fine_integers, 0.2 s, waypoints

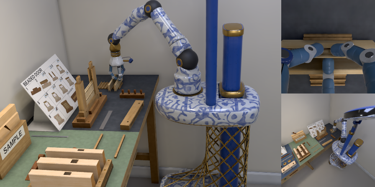R 499 -246 54, -1 1 -100, 51 86 0, 13, tips 0 -16 145, 12 6 144, -11 7 144. Base. Camera -49 1715 908, 19 -88 -43, -98 -17 -8
49902,-24554,5412,-8201,-30234,-73,1273,0,-1640,14505,1197,614,14421,-1134,682,14358,0,0,0

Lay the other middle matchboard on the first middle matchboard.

49797,-24474,4687,-8210,-30233,-65,2507,0,-1989,14691,1797,1114,14721,-1752,1032,14686,1,-5,0
